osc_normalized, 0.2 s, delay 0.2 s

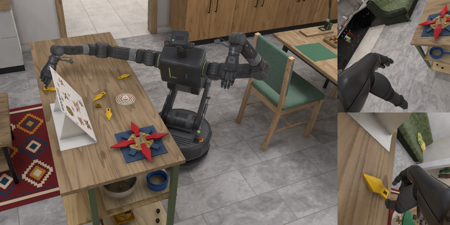R 538 -760 827, 13 -38 -91, 95 31 0, 25, tips 15 19 124, 15 74 125, 7 44 74, -10 40 66, -22 39 59. L 460 326 1083, 0 0 -100, -100 0 0, 96, tips 15 12 123, 21 -106 124, 4 -106 125, -13 -107 122, -28 -104 102. Base. Camera 2035 456 2103, -75 -20 -63, -30 95 5

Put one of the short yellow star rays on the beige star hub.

[0.005, 0.000, -0.063, 0.000, 0.000, 0.000, 0.59, 0.000, 0.032, 0.000, 0.000, -0.024, 0.000, 0.000, 0.000, 0.000, 0.000, 0.000, 0.000, 0.000, 0.000, 0.000, 0.000, 0.000, 0.000, 0.000, 0.000, 0.000, -1.00, 0.000, 0.000, 0.000, 0.000, 0.000, 0.000, 0.000, 0.000, 0.000, 0.000, 0.000, 0.000, 0.000, 0.000, 0.000, 0.000, 0.000, 0.000]
